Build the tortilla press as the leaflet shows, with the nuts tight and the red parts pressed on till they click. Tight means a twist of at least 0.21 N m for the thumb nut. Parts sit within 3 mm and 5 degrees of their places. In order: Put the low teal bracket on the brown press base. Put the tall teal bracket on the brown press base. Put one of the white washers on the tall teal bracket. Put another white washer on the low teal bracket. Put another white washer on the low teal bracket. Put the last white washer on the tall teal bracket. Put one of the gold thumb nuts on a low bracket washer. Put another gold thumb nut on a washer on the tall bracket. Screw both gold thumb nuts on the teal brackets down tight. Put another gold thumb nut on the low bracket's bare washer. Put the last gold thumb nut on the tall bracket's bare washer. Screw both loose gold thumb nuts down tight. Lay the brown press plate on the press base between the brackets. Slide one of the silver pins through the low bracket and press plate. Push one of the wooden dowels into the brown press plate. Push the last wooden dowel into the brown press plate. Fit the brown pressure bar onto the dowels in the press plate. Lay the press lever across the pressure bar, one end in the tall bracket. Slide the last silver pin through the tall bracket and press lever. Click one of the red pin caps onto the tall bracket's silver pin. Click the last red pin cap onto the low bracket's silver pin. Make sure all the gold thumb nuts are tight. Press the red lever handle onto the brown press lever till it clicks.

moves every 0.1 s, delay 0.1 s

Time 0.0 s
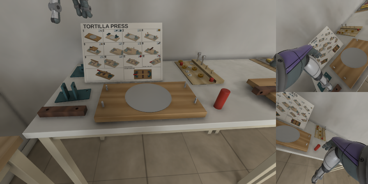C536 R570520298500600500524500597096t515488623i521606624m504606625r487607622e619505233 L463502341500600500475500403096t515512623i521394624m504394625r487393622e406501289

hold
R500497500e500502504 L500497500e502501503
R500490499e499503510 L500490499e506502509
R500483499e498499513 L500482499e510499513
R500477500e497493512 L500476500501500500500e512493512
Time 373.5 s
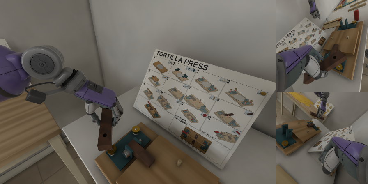C536 R597561296500600499415500553000t521544580i518546624m506543574r490540567e627528215 L481571315500600500400500493029t515476624i523432625m507432626r490458556e391529282

L550503464499530500500
L551510463499530499500
L550515465499528499500
L546518467500525500500e555510530
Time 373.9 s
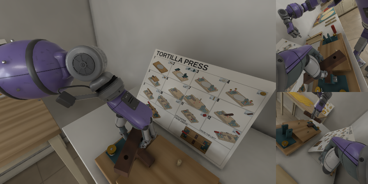C536 R597561296500600499415501553000t521544580i518546624m506543574r490540567e627528215 L506572297500600500410500543029t515476624i523432625m507432626r490458556e416532304

L540519471500521500500e551508523
L533515476500517499500
L521509484500511499500
L508503494
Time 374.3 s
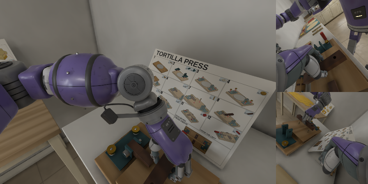C536 R597561296500600499415501553000t521544580i518546624m506543574r490540567e626528215 L521578286500600500425500567029t515476624i523432625m507432626r490458556e432534311

L501501499
hold
hold
L498503501499501499500
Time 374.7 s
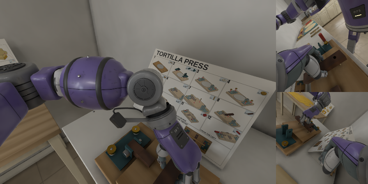C536 R597560296500600499415500553000t521544580i518546624m506543574r490540567e627528215 L523579284500600500428500569029t515476624i523432625m507432626r490458556e435535311

L496506502
L497505501
L500504500
L502503500
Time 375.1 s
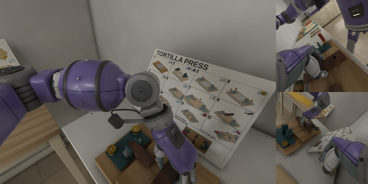C536 R597560296500600499415500553000t521544580i518546624m506543574r490540567e627528215 L522581285501600499428501570029t515476624i523432625m507432626r490458556e434537311

L502503500
L501503500
L501503500
L501503500
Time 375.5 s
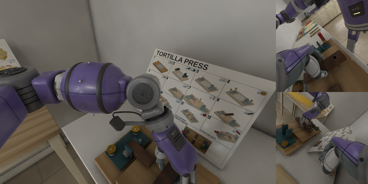C536 R597560296500600499415500553000t521544580i518546624m506543574r490540567e627528215 L523582285501600499428501570029t515476624i523432625m507432626r490458556e434538311

L500503500
L500504500
L500504501
hold
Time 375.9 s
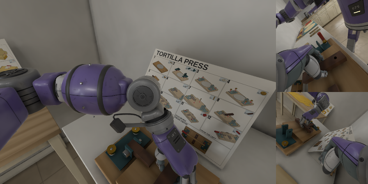C536 R597560296500600500415500553000t521544580i518546624m506543574r490540567e627528215 L523584285501600499428501570029t515476624i523432625m507432626r490458556e434539311

hold
L500500500
hold
hold
L500504500
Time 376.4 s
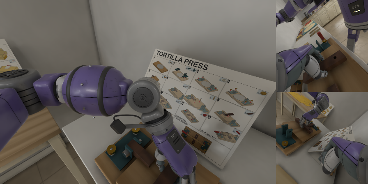C536 R597560296500600499415500553000t521544580i518546624m506543574r490540567e627528215 L523584285501600499428501570029t515475624i524432625m507432626r490458556e434539311

L500508500
L500508500
L500507500
L500506500
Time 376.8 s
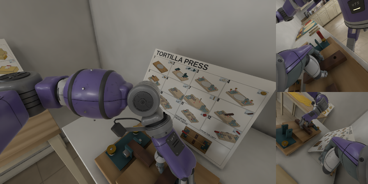C536 R597560296500600499415500553000t521544580i518546624m506543574r490540567e627528215 L523588285501600499428501570029t515475624i523432625m507432626r490458556e434541311

L500505500
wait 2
L500504500t500485496i499507498m499508497r500499500
Lt500495499i500502499m500503499
Lt500501500i500499500m500499500r500501500
Lt500501500i500498500m500498500r500501500
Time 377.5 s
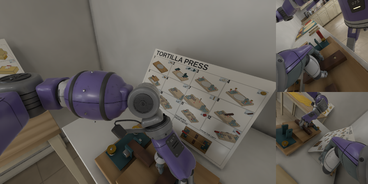C536 R597561296500600499415500553000t521544580i518546624m506543574r490540567e627528215 L523588285501600499428501570030t515477624i523432625m506432625r490457556e434541311

L500503501500501500500t500501500i500498500m500498500
Lt500502500i500498500m500498500
Lt500506500i500494500m500493500r500500502
Lt500509500i500493500m500493500r500501505
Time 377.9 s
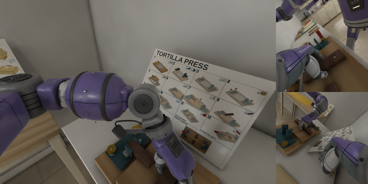C536 R597560296500600499415500553000t521544580i518546624m506543574r490540567e627528215 L523589285501600500429501570033t515477624i524429625m506429625r490458556e435542311

Lt500509500i500495500r500501507
L499501500t500508500
Lr500501505
Lm500499500
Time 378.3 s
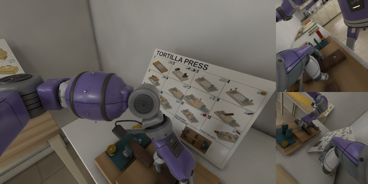C536 R597560296500600499415500553000t521544580i518546624m506543574r490540567e627528215 L523589285501600500429501570047t515485624i524423625m506423625r490459562e434542311

L500500500t500502501
L500495500t500499501r500500501
L500489500t500494500i500502500m500503499
L500485500t501485499i500505500m500506499r500499498
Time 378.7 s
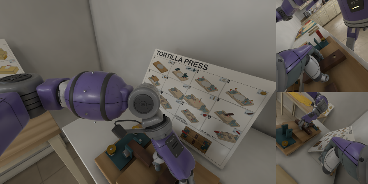C536 R597560296500600499415500553000t521544580i518546624m506543574r490540567e627528215 L523588285501600500429501570050t515488625i524423625m506422625r490460565e434541311

L500486500t501478496i499509499m500510498r500500497
L500492500t500502500i500498500m500498501r500500501e500491501
Le500495500
Lm500493501
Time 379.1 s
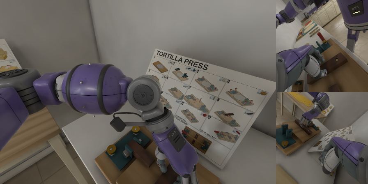C536 R597561296500600500415500553000t521544580i518546624m506543574r490540567e627528215 L523583285501600500429501570033t516475623i523427625m506427625r490460565e434538311

L500500500
hold
Rt499501507i498510503
Rt498493527i497529505
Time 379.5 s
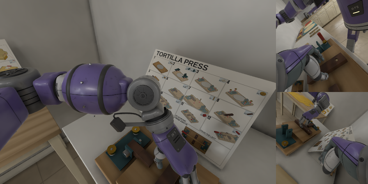C536 R597561296500600499415500553000t521544581i518547624m506543574r490540567e627528215 L523583285501600499429501570046t515483624i524423625m506423625r490460566e434538311

Rt495470542i497543503
Rt495447534i499548497
Rt496452517i500533495
hold
